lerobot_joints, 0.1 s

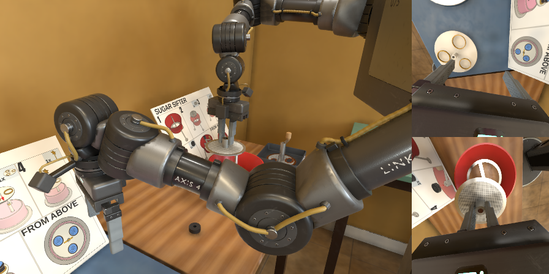R joints 97 32 -114 119 -69 -5 -70, 442 -218 209, 1 1 -100, -91 41 0, 21. L joints 41 -7 -4 72 -6 -113 60, 633 171 177, 0 0 -100, 73 -68 0, 110. Torso joints 889. Base. Camera 391 555 528, 13 -92 -38, -99 -15 2
{"right_j1.pos": 96.5, "right_j2.pos": 31.7, "right_j3.pos": -114.2, "right_j4.pos": 119.2, "right_j5.pos": -68.8, "right_j6.pos": -5.4, "right_j7.pos": -70.5, "right_grip.pos": 19, "left_j1.pos": 41.0, "left_j2.pos": -6.8, "left_j3.pos": -4.0, "left_j4.pos": 71.8, "left_j5.pos": -6.0, "left_j6.pos": -113.4, "left_j7.pos": 59.8, "left_grip.pos": 100, "t1.pos": 889.3, "forward.pos": 0.0, "left.pos": 0.0, "turn_left.pos": 0.0}

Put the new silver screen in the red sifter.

{"right_j1.pos": 95.4, "right_j2.pos": 35.1, "right_j3.pos": -115.3, "right_j4.pos": 124.6, "right_j5.pos": -68.9, "right_j6.pos": -8.5, "right_j7.pos": -68.9, "right_grip.pos": 0, "left_j1.pos": 41.1, "left_j2.pos": -6.7, "left_j3.pos": -3.9, "left_j4.pos": 71.6, "left_j5.pos": -6.0, "left_j6.pos": -113.3, "left_j7.pos": 59.7, "left_grip.pos": 100, "t1.pos": 889.3, "forward.pos": 0.0, "left.pos": 0.0, "turn_left.pos": 0.0}
